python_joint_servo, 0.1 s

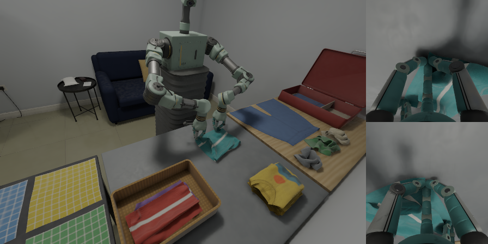R joints 71 29 -103 102 -137 86 106, 440 -122 817, 0 0 -100, -58 81 0, 0, tips 0 -12 147, 4 2 149, -7 3 148. L joints 64 22 -93 99 -146 98 110, 429 58 816, 0 0 -100, 51 86 0, 6, tips 0 13 147, 8 -4 148, -10 -4 147. Torso joints 438. Base. Camera 963 -643 1492, -63 48 -61, 55 83 8
right.servo_j([1.240, 0.515, -1.793, 1.772, -2.388, 1.505, 1.857])
right.gripper.move(0.000)
right.move_thumb(0.000, -0.012, 0.147)
right.move_index(0.004, 0.002, 0.149)
right.move_middle(-0.007, 0.003, 0.148)
left.servo_j([1.117, 0.379, -1.629, 1.736, -2.554, 1.708, 1.924])
left.gripper.move(0.006)
left.move_thumb(0.000, 0.013, 0.147)
left.move_index(0.008, -0.004, 0.148)
left.move_middle(-0.010, -0.004, 0.147)
torso.move(0.438)
base.move(0.000, 0.000, 0.000)

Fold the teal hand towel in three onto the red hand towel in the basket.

right.servo_j([1.235, 0.514, -1.795, 1.764, -2.387, 1.501, 1.854])
right.move_thumb(0.000, 0.000, 0.141)
right.move_index(-0.012, -0.007, 0.136)
right.move_middle(0.008, -0.005, 0.137)
left.servo_j([1.112, 0.378, -1.631, 1.730, -2.555, 1.704, 1.922])
left.gripper.move(0.000)
left.move_thumb(0.000, -0.005, 0.137)
left.move_index(-0.015, 0.008, 0.131)
left.move_middle(0.013, 0.008, 0.131)
